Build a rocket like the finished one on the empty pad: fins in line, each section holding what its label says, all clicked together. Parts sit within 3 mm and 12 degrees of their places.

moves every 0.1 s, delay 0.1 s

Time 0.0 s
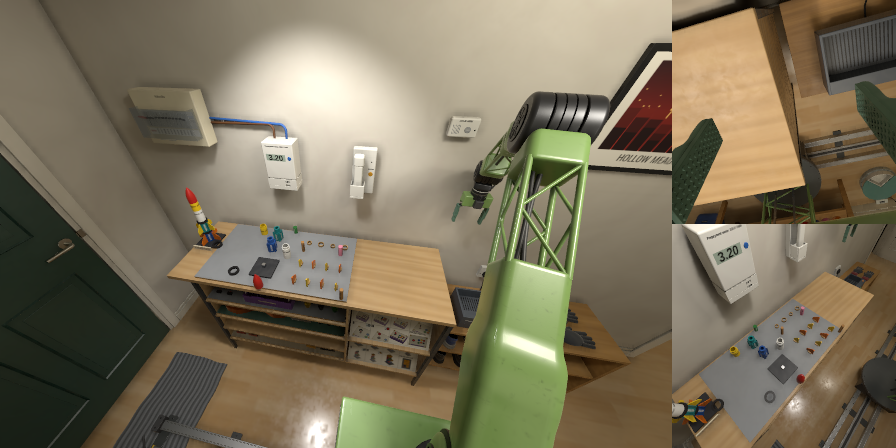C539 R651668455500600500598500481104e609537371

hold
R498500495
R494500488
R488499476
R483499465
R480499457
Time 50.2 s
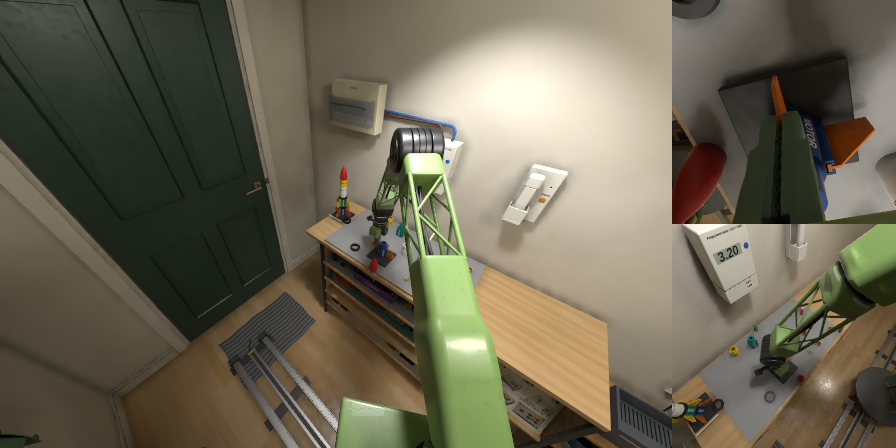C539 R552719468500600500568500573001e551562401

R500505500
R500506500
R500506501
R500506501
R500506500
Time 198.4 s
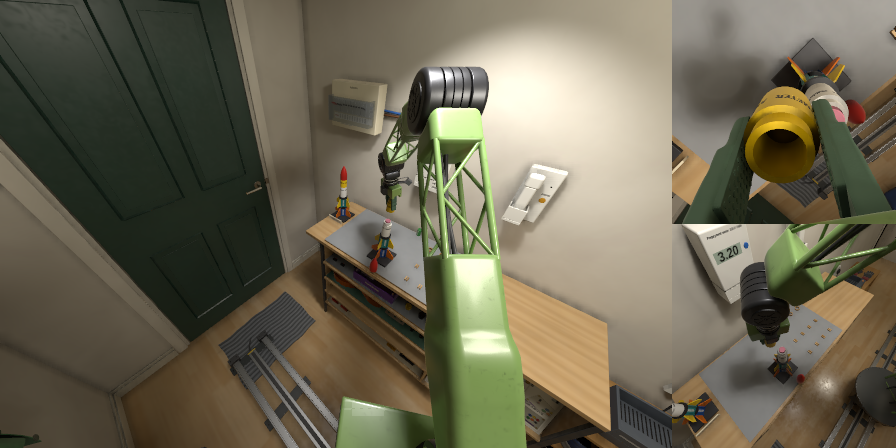C539 R564660471516598505529500404041e551526377

R492512474
R493515481
R496514491
R499510498
hold
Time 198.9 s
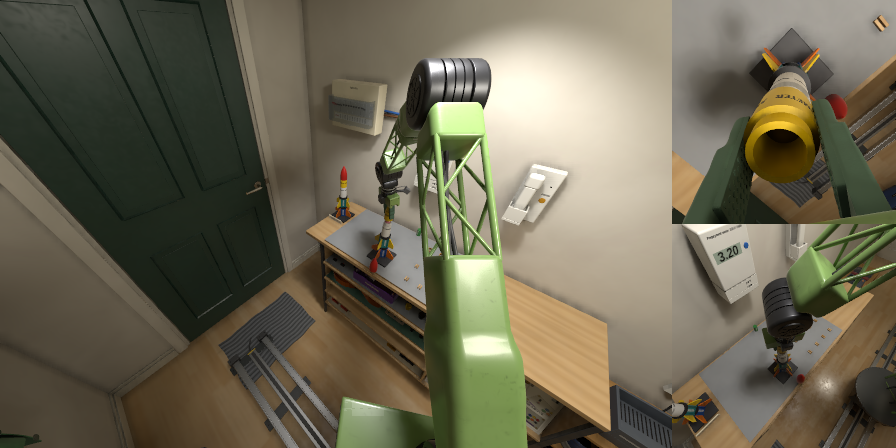C539 R560666461516598505529500404041e549524374

hold
hold
hold
R500502499
R500505499
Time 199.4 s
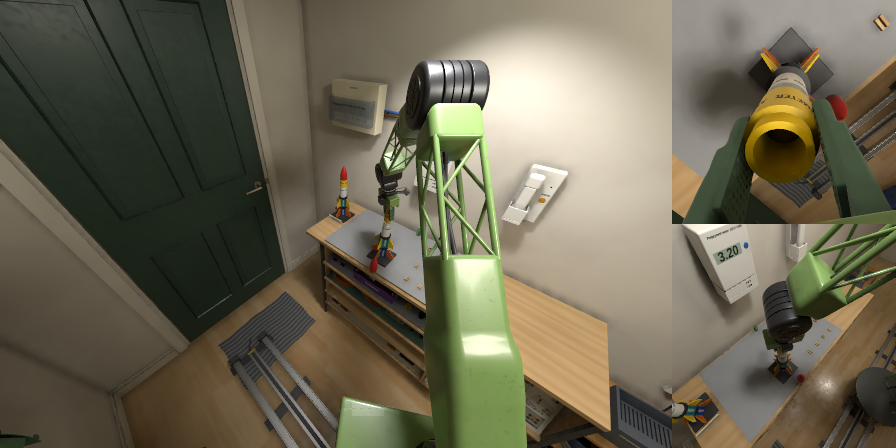C539 R560667461516599505529500404041e549524375

R499506500
R499506501
R500506500
R501506500
R500505500
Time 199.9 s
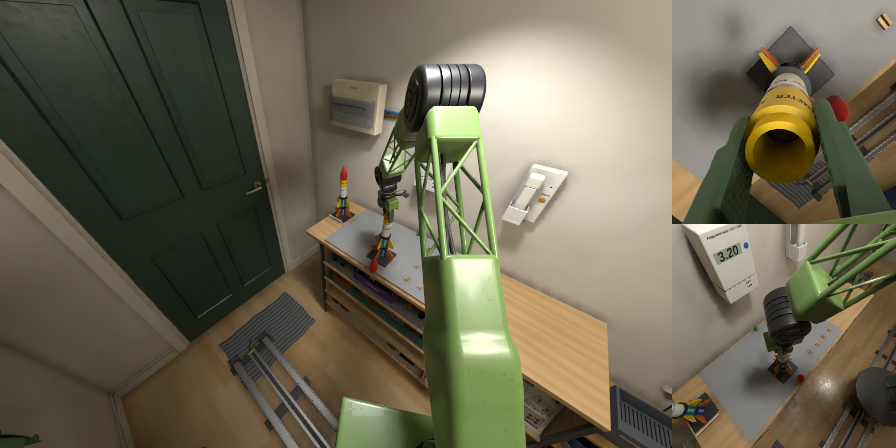C539 R560670461516599505529500404041e549526376

R500505500
R500505500
R500503500
hold
hold
R500503500
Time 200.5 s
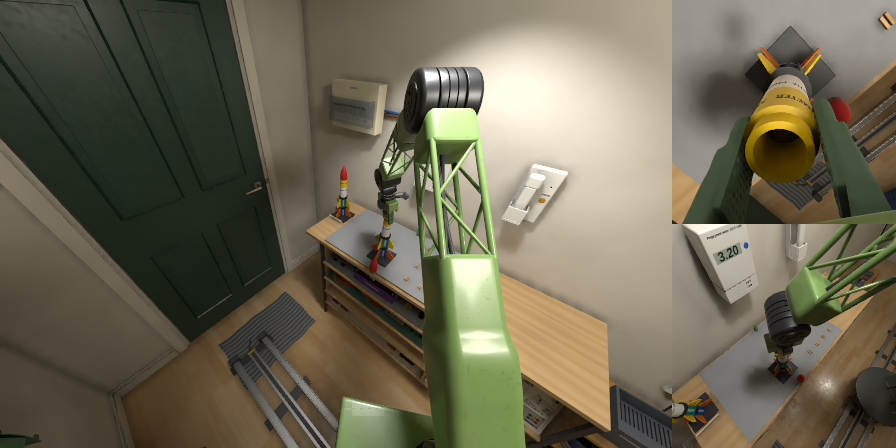C539 R560672461516598505529500404041e549527378

R500505500
R500507500
R500509500
R500510500
R500510500
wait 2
R501508500
R501505500
R500502500
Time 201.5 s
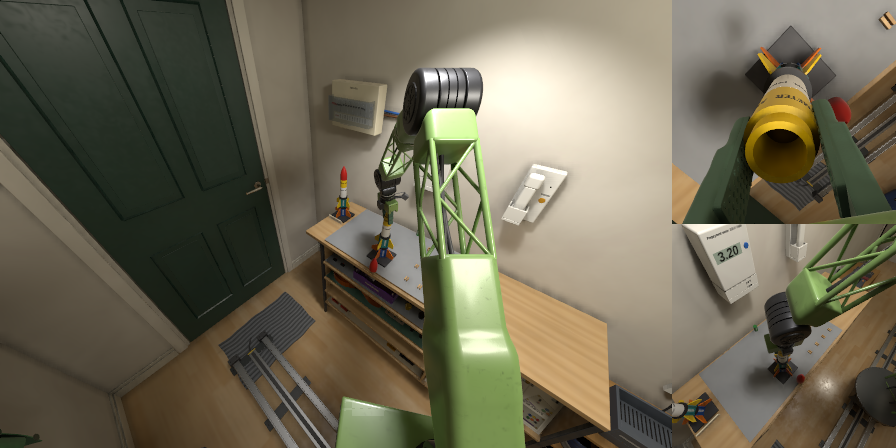C539 R560673461517598505529500404041e549527378

R500500500
R500498500
R500497500
R500496500
hold
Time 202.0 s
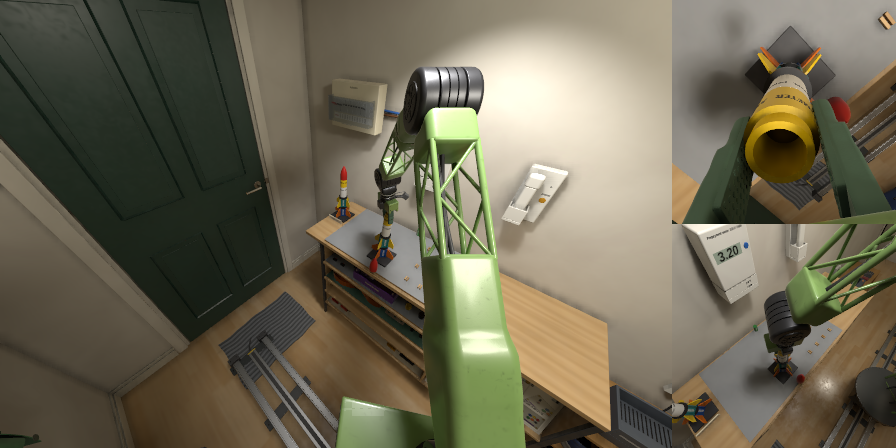C539 R560672461516599505529500404041e549527377

hold
hold
R500501500
R500503500
hold
R500500500500500500512
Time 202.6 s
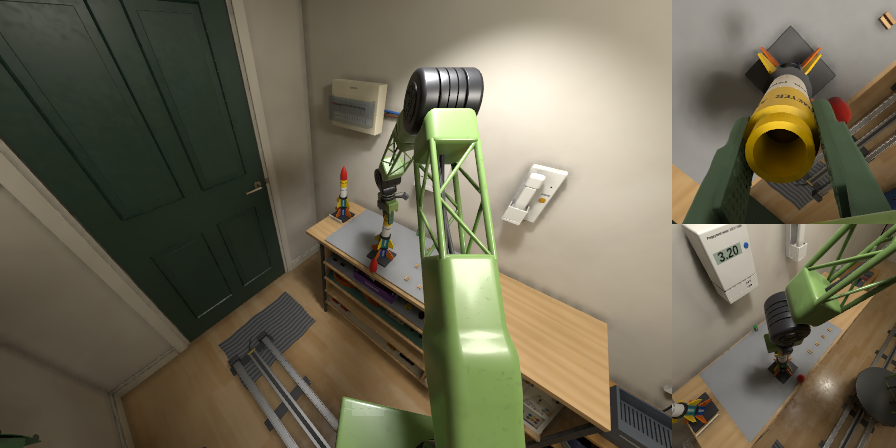C539 R560673461516599505529500404041e549527377

hold
hold
hold
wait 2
R500491500
R500481500
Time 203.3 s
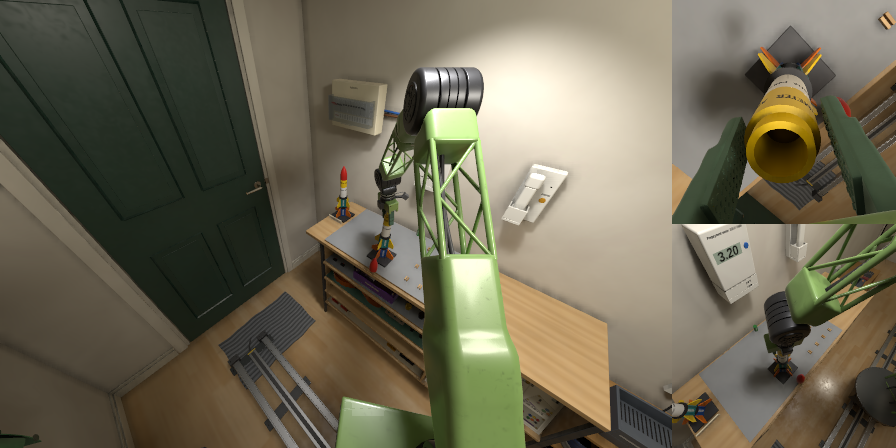C539 R560673461516599505529500404053e549527378

R500467500
R502459500500499499486
R510460504502496499500
R518468508504492498500
R523481511505490497500
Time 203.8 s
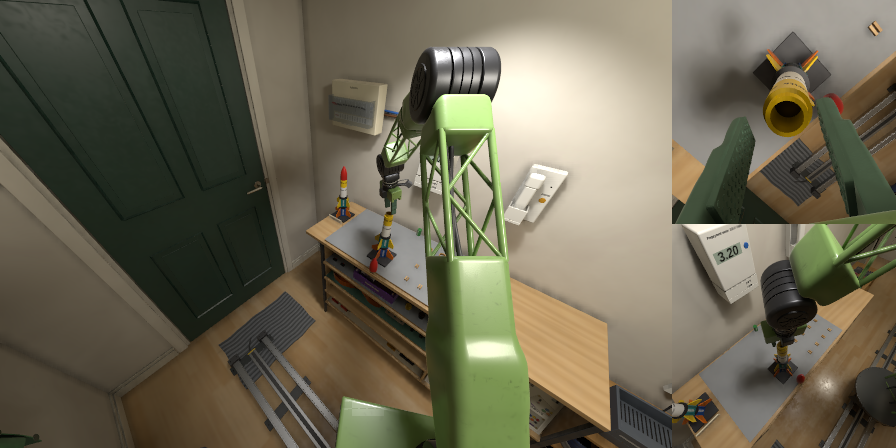C539 R562656462517598507531501405041e550519370

R523491511505490497500
R519497509504492497500
R516500508504493497500
R520503510505491496500
R529507513506488495500
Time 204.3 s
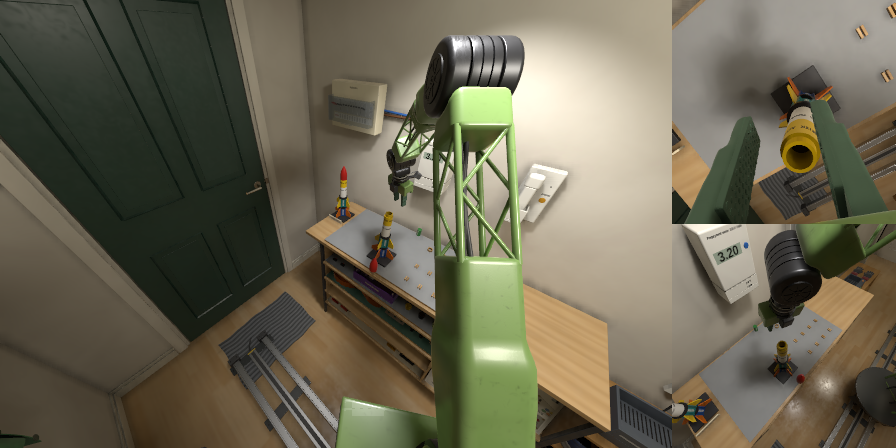C539 R573650467520596518547507412039e555516366

R537516517507485493500
R538523518508484492500
R534526516508486492500
R528526513507489493500
R523525511505490494500
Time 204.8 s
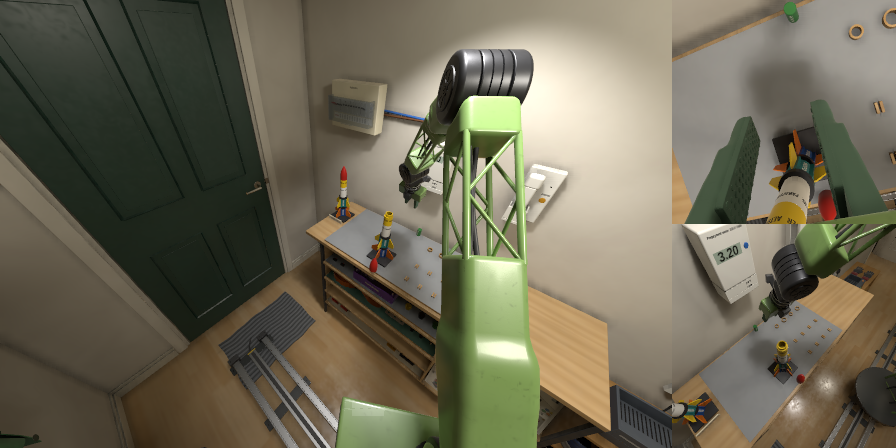C539 R589658474524591533567509426039e564521371

R519521510504492495500
R515516507503495496500
R512513505503495496500
R512513506503495496500
R513514506503495496500
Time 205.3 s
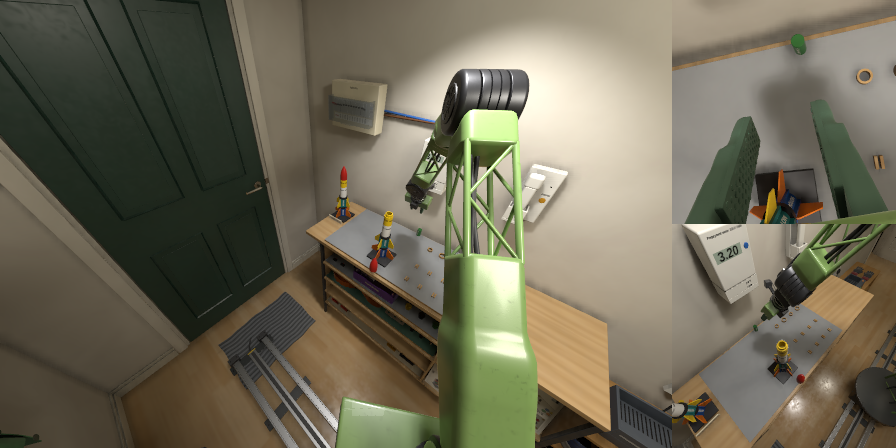C539 R600670480527585545579507439039e570528377

R512513506502496497500
R512513505502496497500
R512514505502496496500
R511516505502496496500
R510515506503496496500
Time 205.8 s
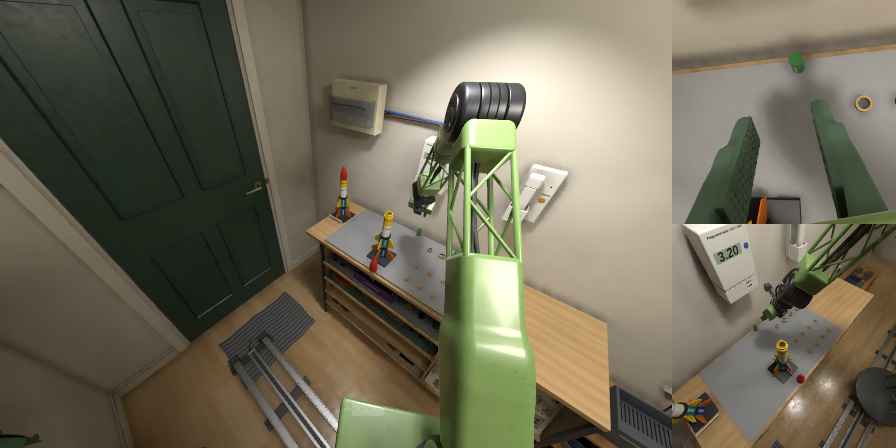C539 R607677482529581550584504445039e575534381

R511514506503495497500
R511521505502496497500
R511532505502496496500
R507541504
R503545502
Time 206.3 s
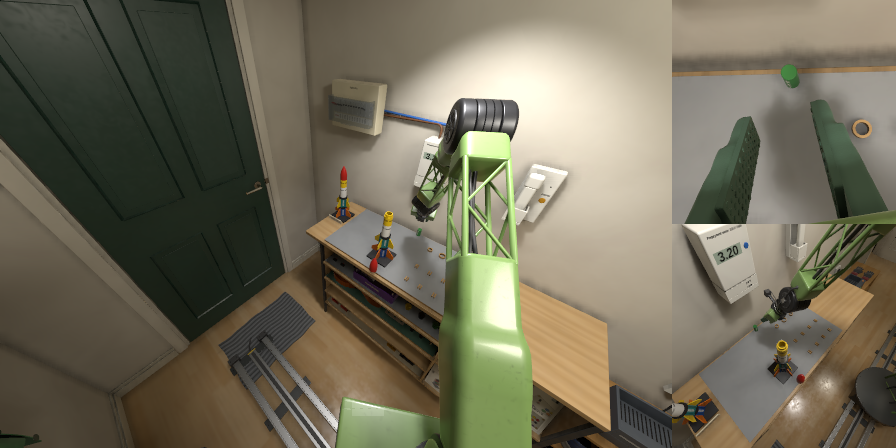C539 R613689485530577556588500452039e580544387

R500540501
R500530500
R500517499
hold
hold
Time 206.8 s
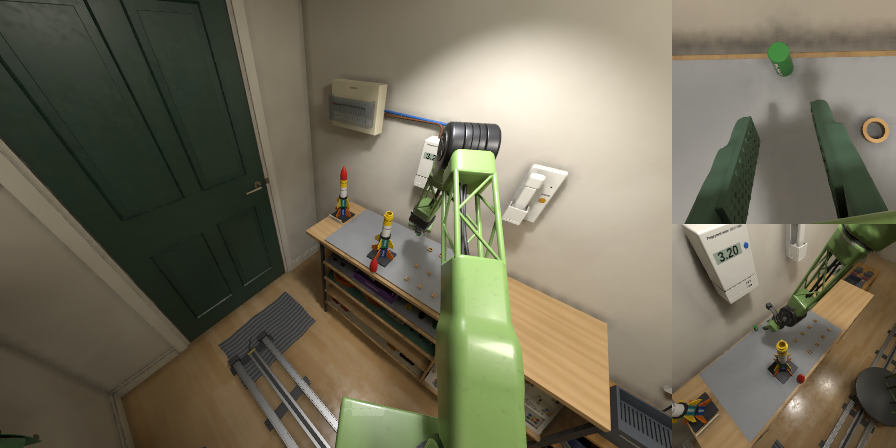C539 R614707485530577556588500453039e582557395

hold
R500500500
R501501502
R504504508
R508509515
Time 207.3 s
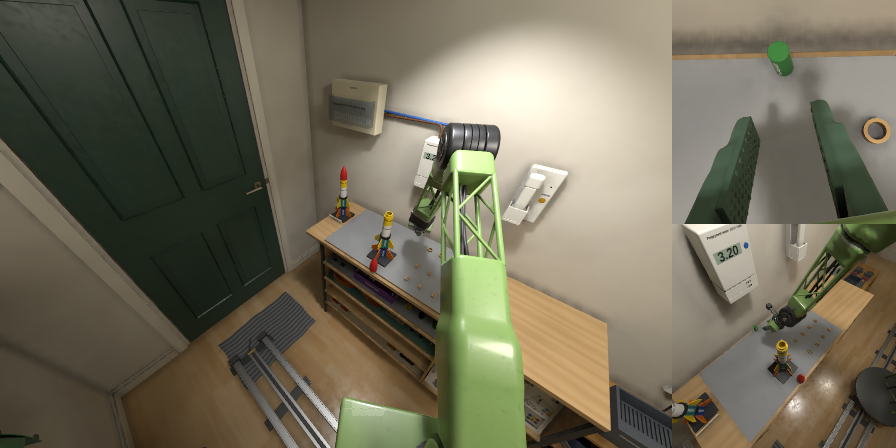C539 R614707486530577557588500453039e582558395

R513514525
R517517532
R519520536
R518522533
R513522523
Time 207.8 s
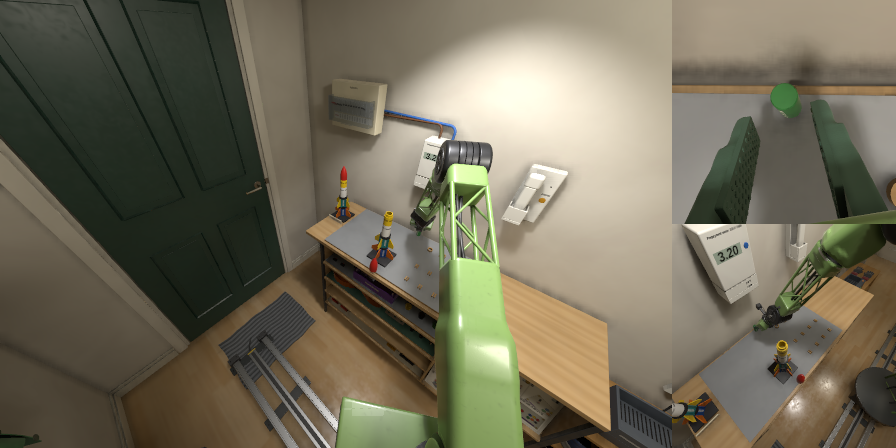C539 R622716501530577556588500453039e586571400

R507521513
R502518505
R501515502
R500509500
R500502500
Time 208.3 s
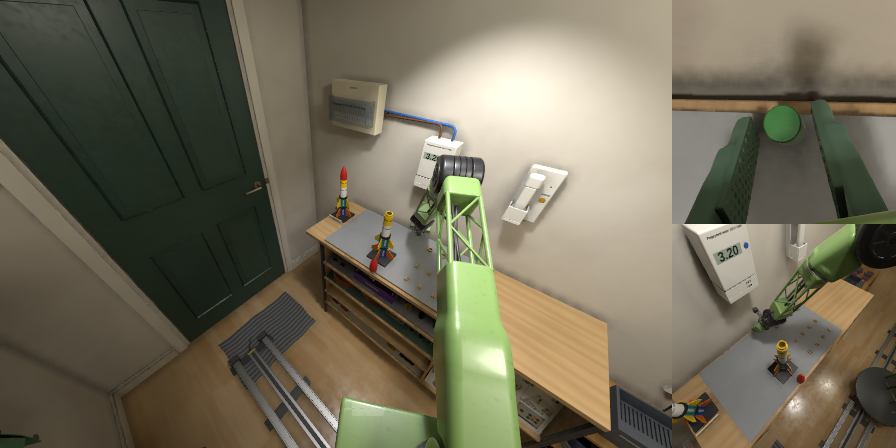C539 R625726506530577556588500453039e589583405

hold
hold
R500501500500500500461
R500500500
hold
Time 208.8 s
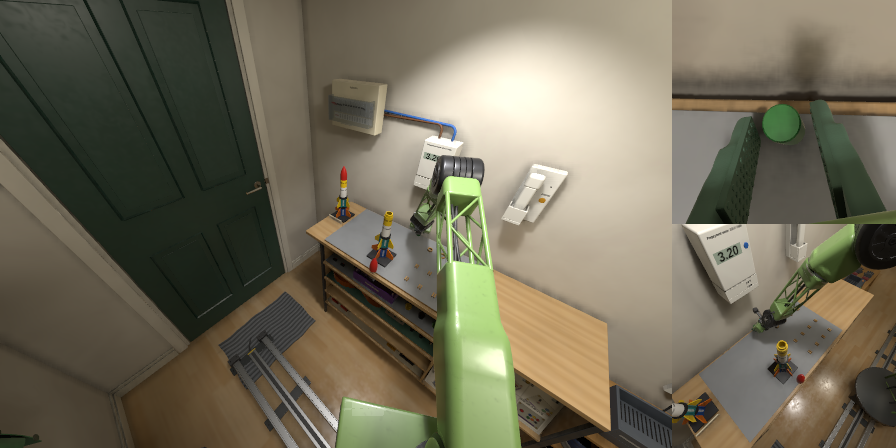C539 R625726506530577557588500453034e589584405

hold
hold
hold
hold
hold
R500492500
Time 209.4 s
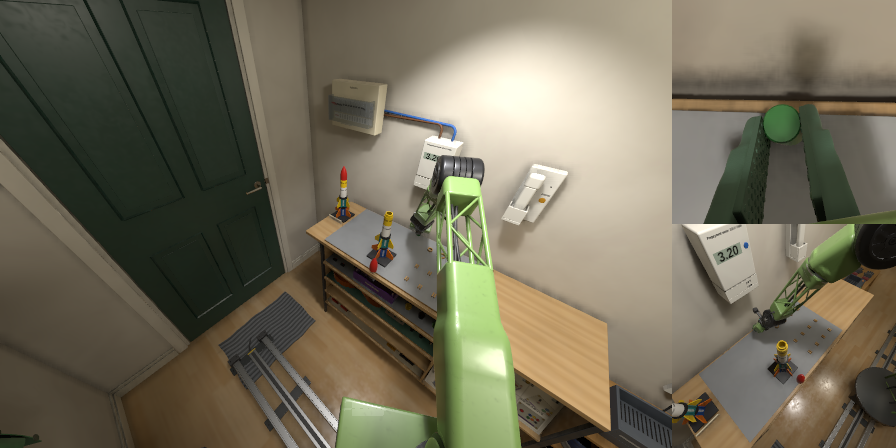C539 R625726506530577557588500453023e589584405

R500483500
R500470500
R500462500
R499452499
R496446497
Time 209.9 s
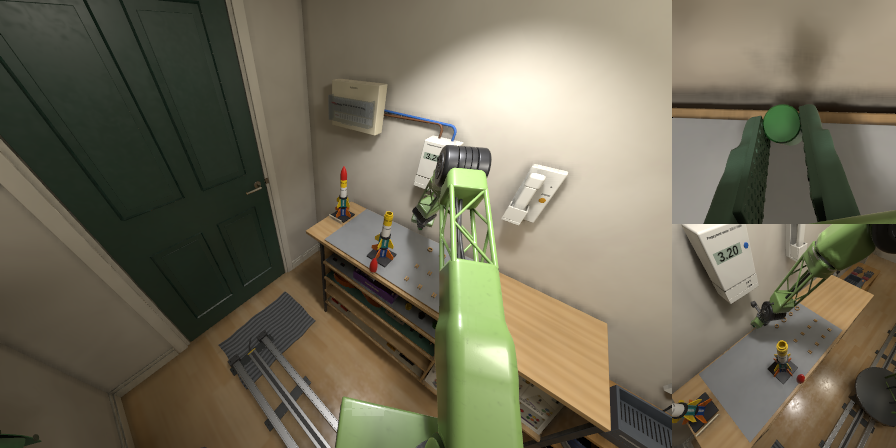C539 R625712506530577557588500453023e588575402

R487444490
R477446483
R468449478
R464453475
R462456474
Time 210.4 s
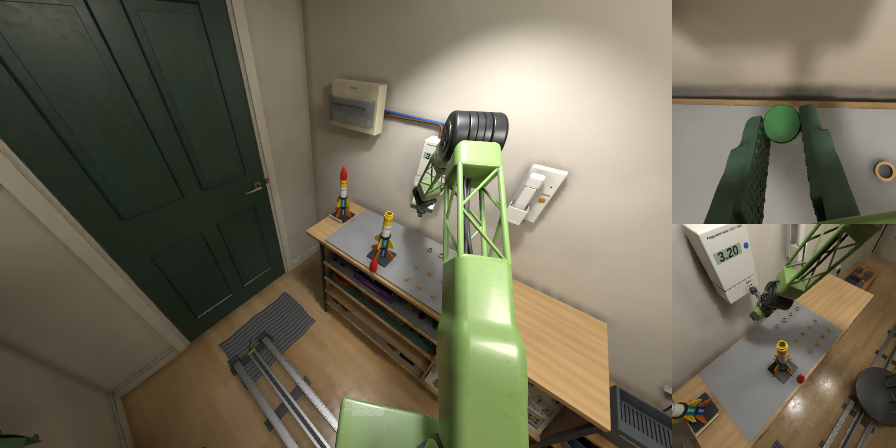C539 R614683499530577557588500453023e580550390

R462456473
R461457472
R461457472
R461457473
R460458473
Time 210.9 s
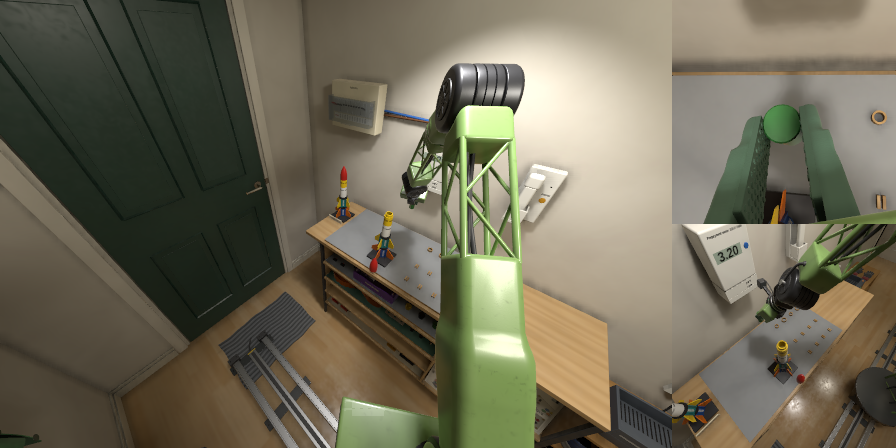C539 R593659485530576557588500453023e566526375

R459464471
R459473471
R466484476
R474493482
R480499487
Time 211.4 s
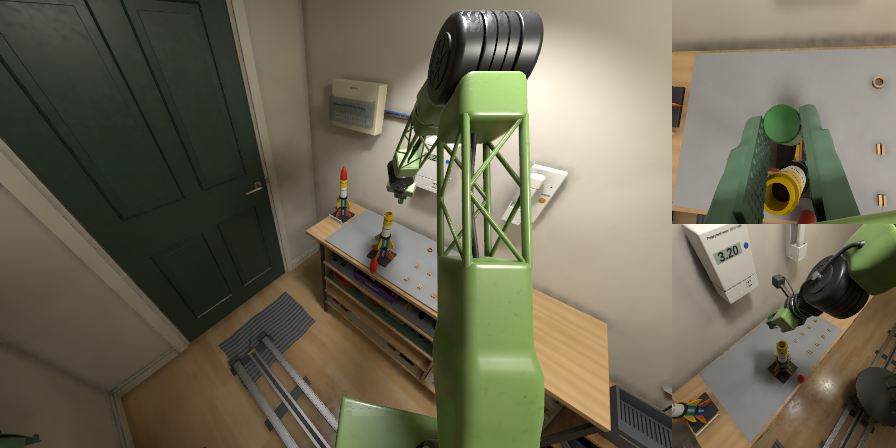C539 R573644471530577557588500453023e552509359

R483502489
R481506487
R478511485
R482515488
R491516494
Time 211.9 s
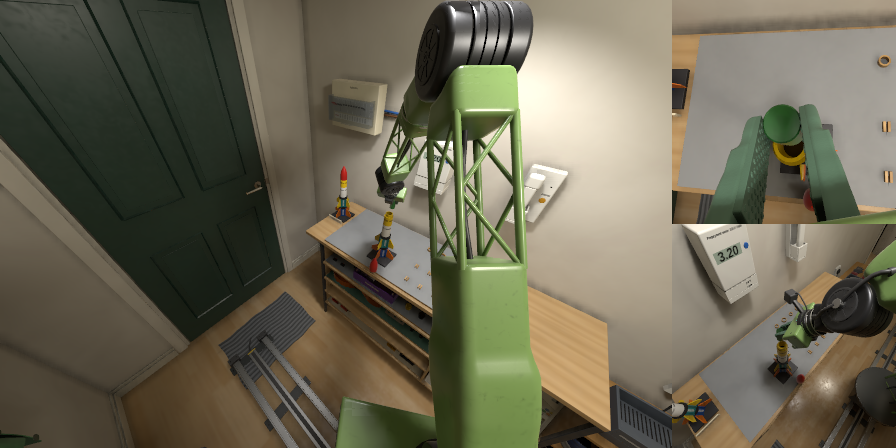C539 R562647464530577557588500453023e546507357

R498511498
hold
hold
R500500501
R500501501
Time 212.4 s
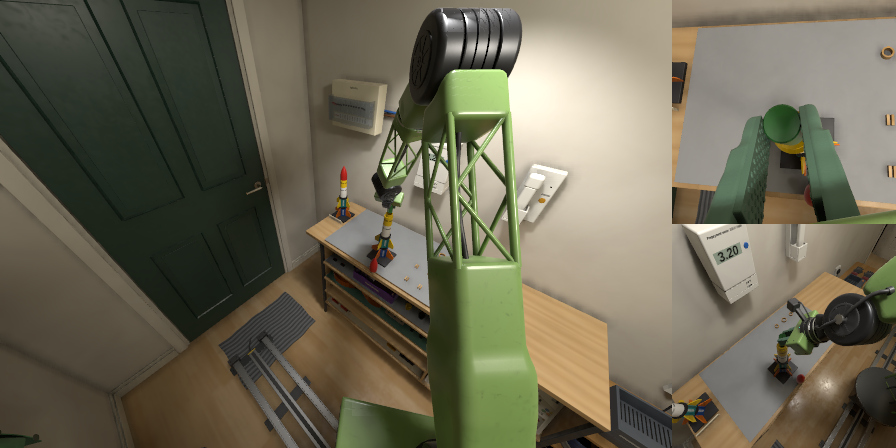C539 R561650463530577557588500453023e544509358

R500502500
R500505501
R500506501
R500506500
R500505499
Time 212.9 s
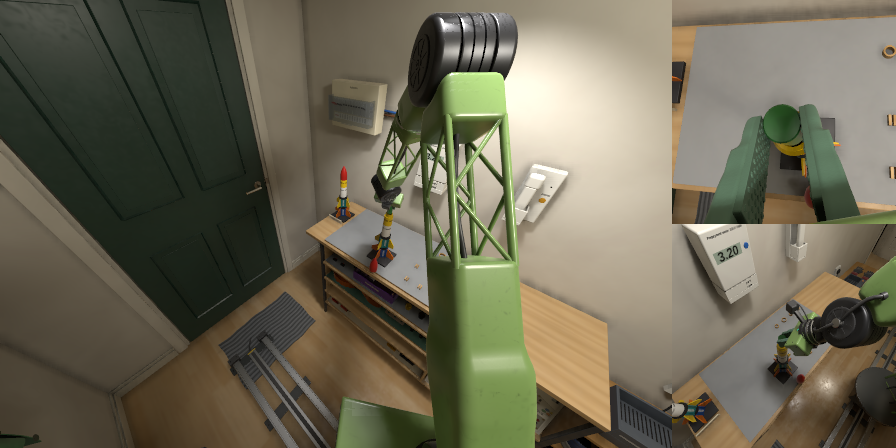C539 R561652463530577556588500453023e544510360

R500506500
R500507500
R500506500
R500505500
R500505500
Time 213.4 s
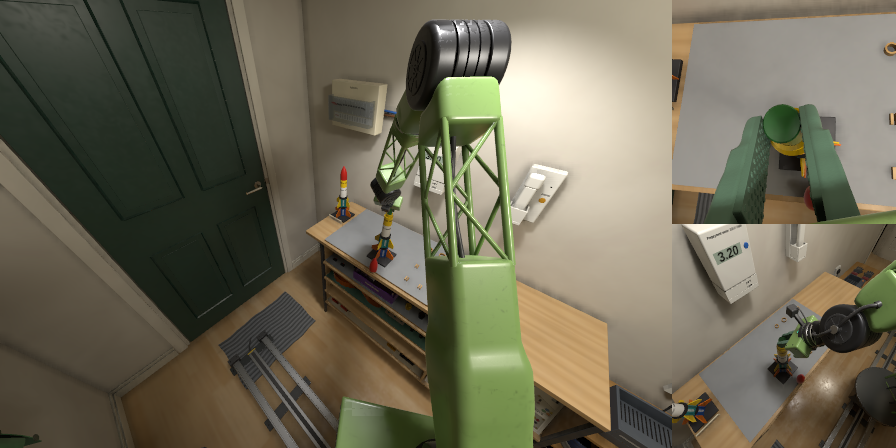C539 R561656463530577557588500453023e544511362

R500506500
R500506500
R500506500
R500506500
R500506500
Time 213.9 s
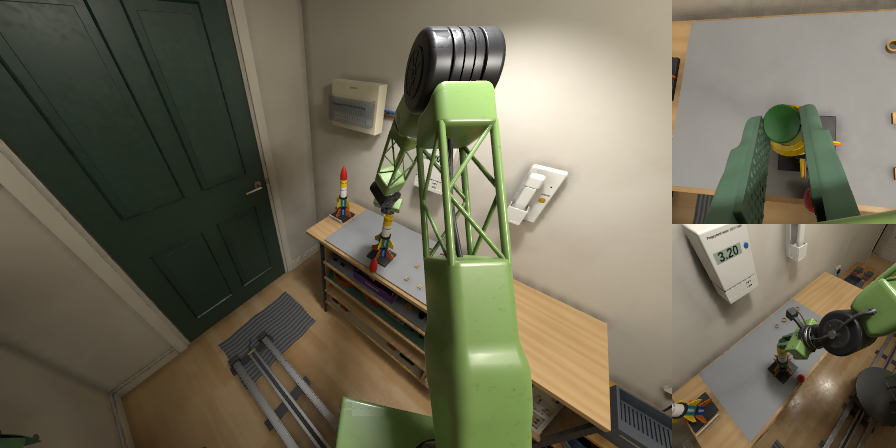C539 R561659463530577557588500453023e544513364

R500504500
hold
hold
R500500500500500500510
R500500500500500500507
hold
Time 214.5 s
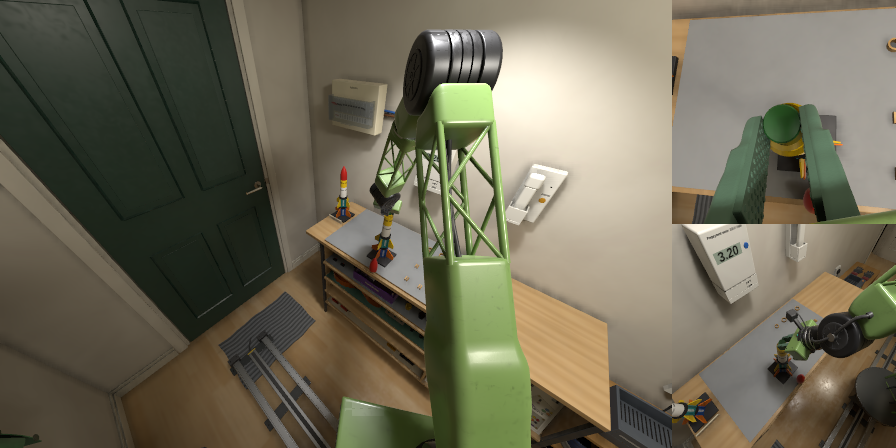C539 R561660463530577557588500453025e544514365

hold
hold
hold
R498494496498500501500
R496489492496500502525
R495492489494500503500
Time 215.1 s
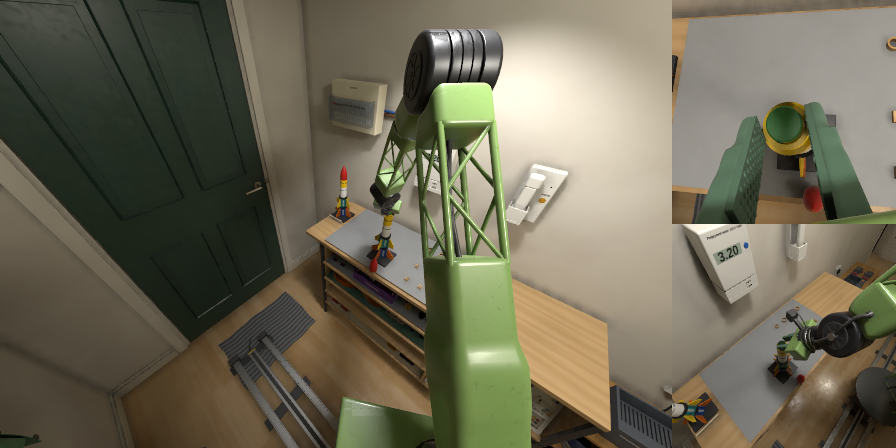C539 R561659462530578556588500453030e544513364

R494500489493500503500
R494503489493500504500
R493502488493500504500
R494503487493500504500
R493505488492500504500
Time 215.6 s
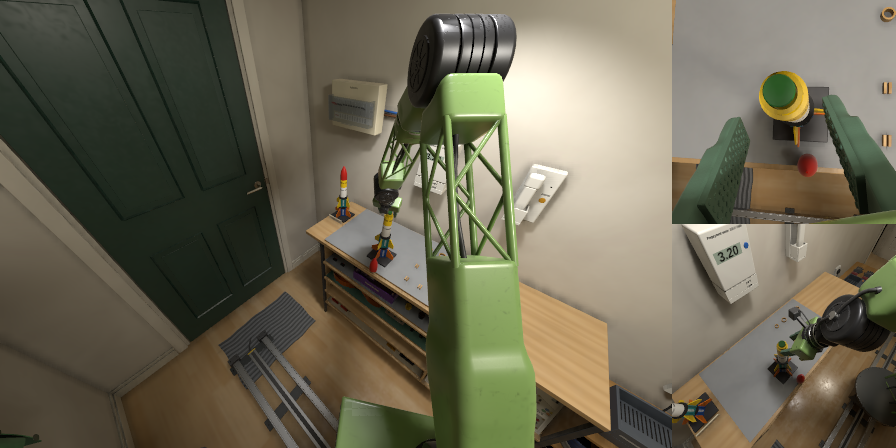C539 R557658457525585546588500453055e544510360

R492505487492500504500
R492506487492500504500
R492507487492500504500
R492508486491500504500
R491509484491500505500
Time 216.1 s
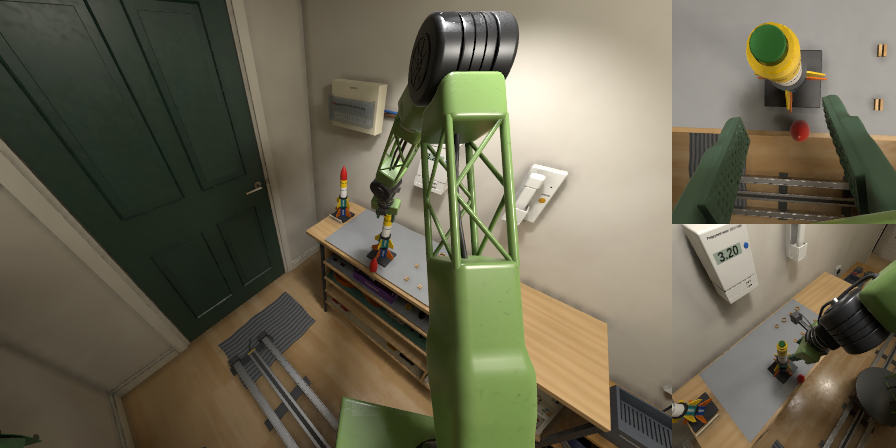C539 R553661450518592534588500453055e544509359

R490511481489500506500
R488515477487500507500
R486517475486500508500
R486523475486500508500
R487530477487500507500
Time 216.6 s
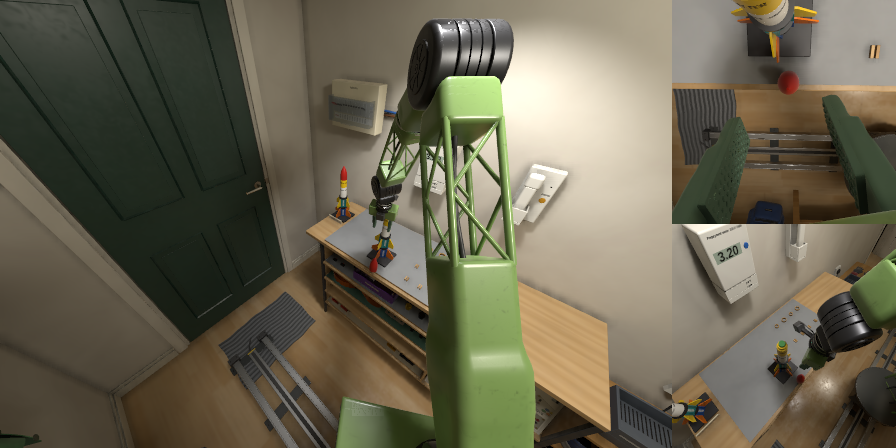C539 R547667439507599514588500453055e545512362

R491542485490500505500
R496552494
R500557498
R500557499
R500548500
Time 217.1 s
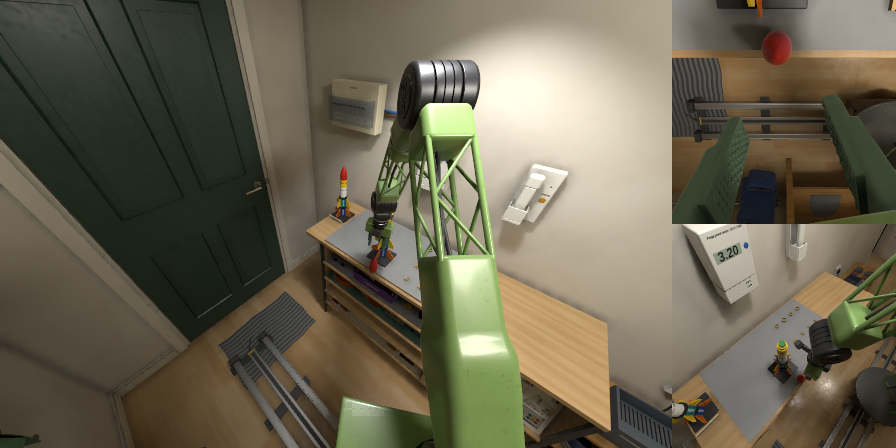C539 R543691432500600500588500453055e545526376

R500535500
R500519499
R500507500
hold
hold
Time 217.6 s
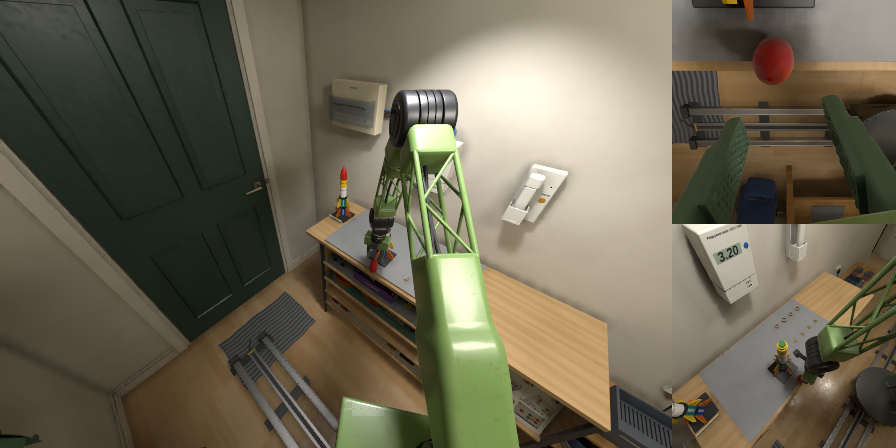C539 R543707432500600500588500453055e544538386

R500500501500501500500
R501503504500506500500
R502506509500511500500
R503509511500514500500
R503511511500514500500
R503515509500511500500
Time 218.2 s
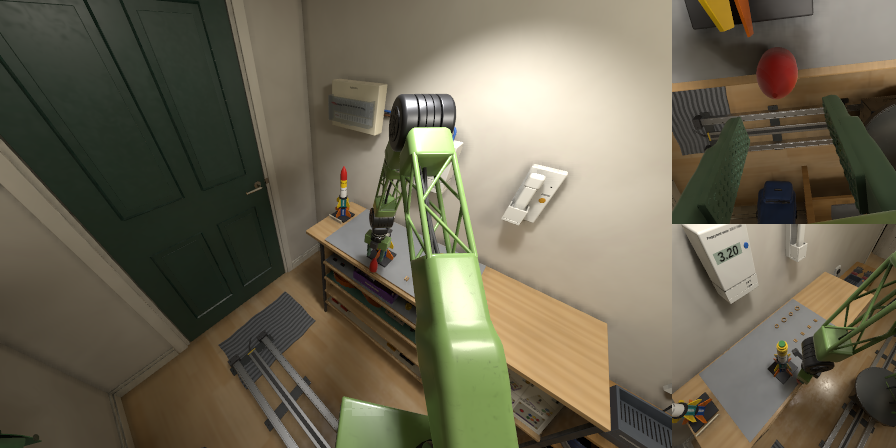C539 R544709435500600500581500441055e545541388

R502519505500507500500
R501521503
R500521501
R500522500
R500522500
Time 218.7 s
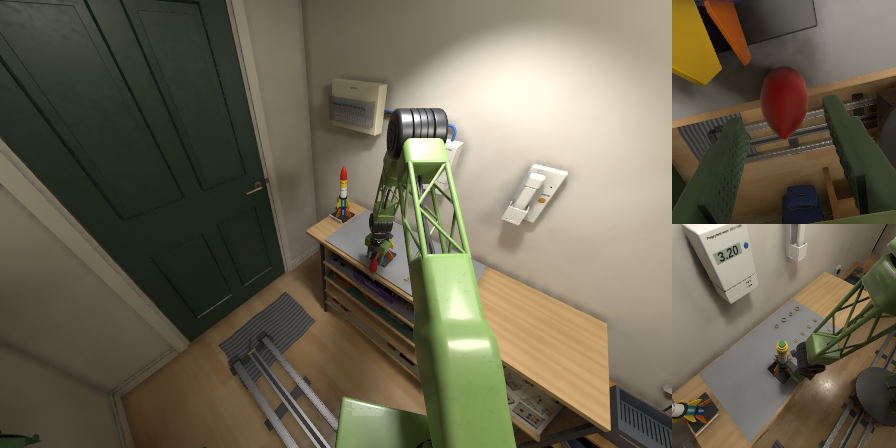C539 R545719438500600500573500432055e546549394

R500522500
R500521500
R500520500
R500517499
R500510500
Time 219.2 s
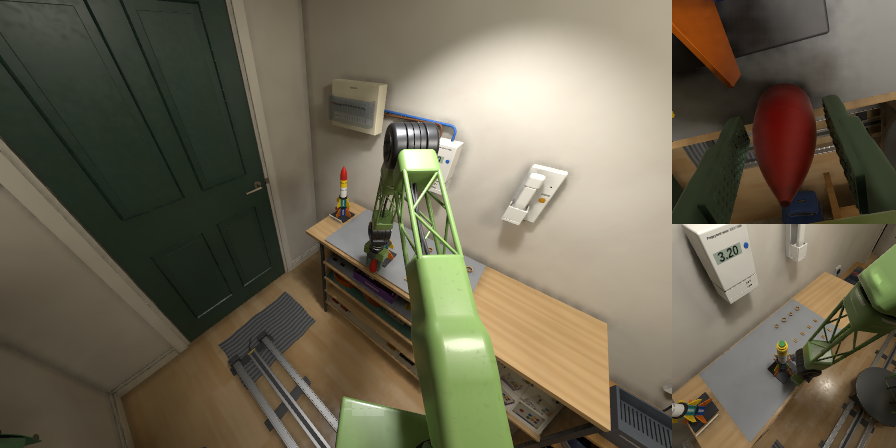C539 R545731438500600500573500432055e546559399

hold
hold
R500500500500500500460
R500500500500500500460
R500500500500500500460
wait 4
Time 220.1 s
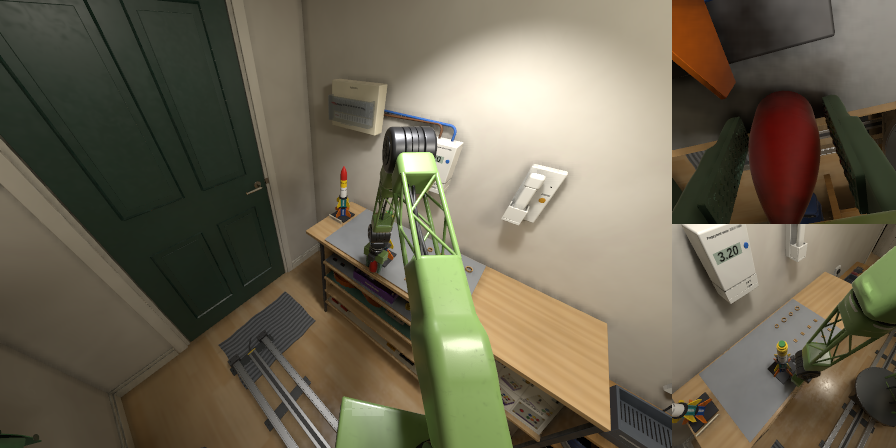C539 R545733438500600500573500432054e546561400

R500500500500500500460
R500501500500500500490
R500500500500500500490
R500500500500500500490
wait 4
R500492500
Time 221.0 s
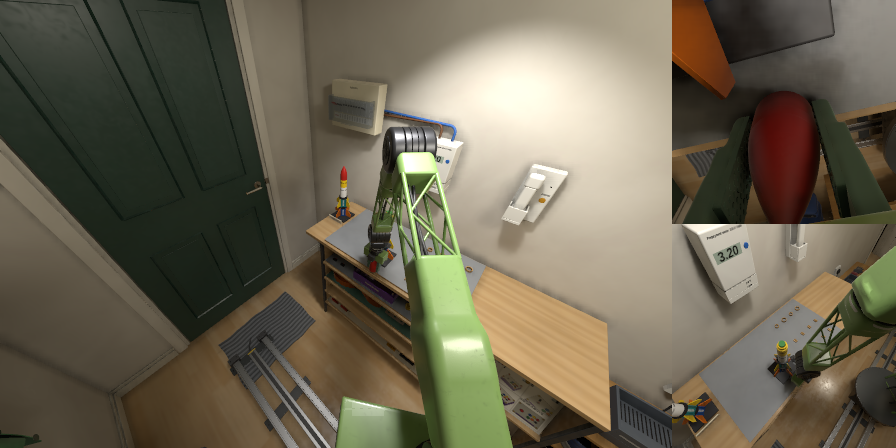C539 R545734438500600500573500432041e546561400

R500483500
R500471499
R500462500
R500450500
R500441500
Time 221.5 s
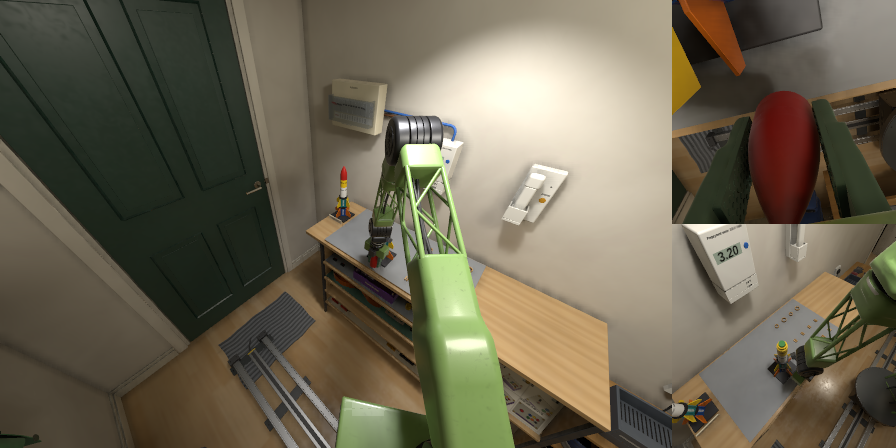C539 R545725438500600500573500432041e546551395

R500437500
R500437500
R500437500
R500437500
R500438501
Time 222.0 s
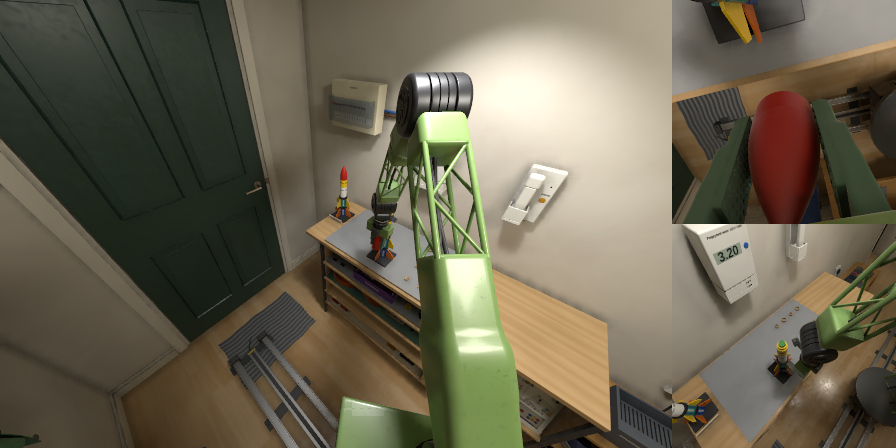C539 R545689438500600500573500432041e546527377

R501442503
R506448510
R512456520
R516470525
R516481524
